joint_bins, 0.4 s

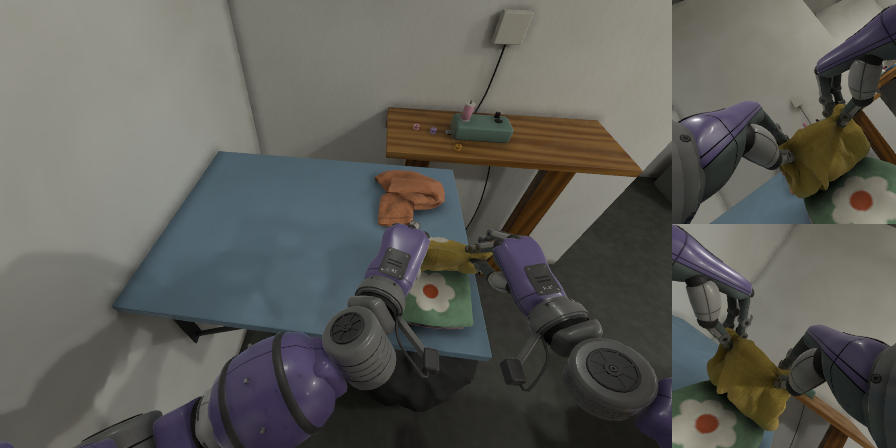R joints 42 69 -61 125 -55 -39 112, 479 -181 140, 70 24 -68, 64 21 74, 2, tips 16 37 125, 21 54 127, 1 54 127, -12 47 122. L joints 34 14 -56 115 -46 -50 59, 478 -78 141, 70 -22 -68, -65 20 -74, 2, tips 17 -39 125, 22 -56 127, 6 -56 127, -13 -47 122. Torso joints 460. Base. Head 8 48. Camera 152 11 545, 66 9 -74, 14 -99 0

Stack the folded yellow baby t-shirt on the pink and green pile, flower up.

115 126 127 126 105 121 140 0 128 128 128 128 128 128 128 128 128 128 128 128 116 129 126 126 108 135 140 0 128 128 128 128 128 128 128 128 128 128 128 128 128 128 128 128 128 128
